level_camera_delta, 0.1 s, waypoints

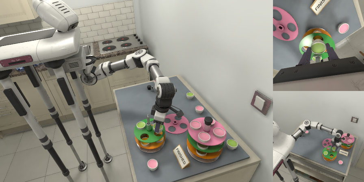R 36 639 585, -18 98 5, -28 0 -96, 49. Base. Camera 808, -7 58 81, 99 11 0

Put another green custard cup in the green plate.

R501527500500500500490 B500500500
